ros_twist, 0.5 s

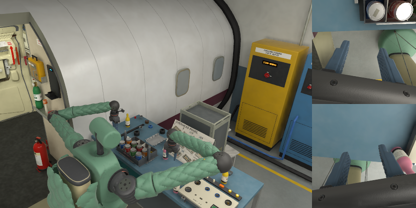R 600 -96 192, 0 0 -100, 33 -94 0, 50. L 499 461 240, 0 0 -100, -25 -97 0, 50. Base. Camera -604 -1103 1447, 63 62 -46, 71 -70 3

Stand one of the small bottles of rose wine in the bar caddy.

right_twist: {linear: {x: -0.132, y: -0.186, z: -0.001}, angular: {x: 0.00, y: 0.01, z: -0.46}}
right_gripper: {position: 0.050}
left_twist: {linear: {x: 0.000, y: 0.001, z: 0.000}, angular: {x: 0.00, y: 0.00, z: 0.00}}
left_gripper: {position: 0.050}
cmd_vel: {linear: {x: 0.000, y: 0.000}, angular: {z: 0.000}}
